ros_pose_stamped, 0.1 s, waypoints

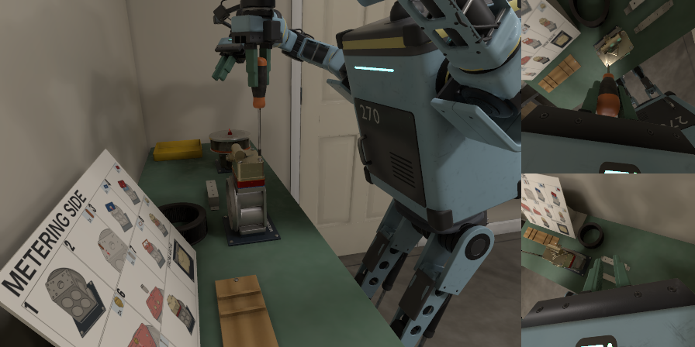R 466 -282 1212, 54 35 -76, 54 -84 0, 20. L 410 22 1219, 1 -1 -100, -76 -65 0, 29. Base. Camera 556 735 1276, -19 -92 -35, -98 21 -3
right_pose: {position: {x: 0.4664, y: -0.2818, z: 1.2122}, orientation: {x: -0.902, y: -0.263, z: -0.329, w: 0.097}}
right_gripper: {position: 0.0195}
left_pose: {position: {x: 0.4105, y: 0.0217, z: 1.2187}, orientation: {x: 0.908, y: -0.419, z: 0.008, w: 0.002}}
left_gripper: {position: 0.0289}
base: {forward: 0.0000, left: 0.0000, turn_left: 0.000}

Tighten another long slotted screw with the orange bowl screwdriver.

right_pose: {position: {x: 0.4660, y: -0.2817, z: 1.2122}, orientation: {x: -0.902, y: -0.265, z: -0.329, w: 0.096}}
left_pose: {position: {x: 0.4099, y: 0.0202, z: 1.2179}, orientation: {x: 1.000, y: -0.001, z: 0.005, w: 0.005}}
left_gripper: {position: 0.0111}
base: {forward: 0.0001, left: 0.0001, turn_left: 0.000}
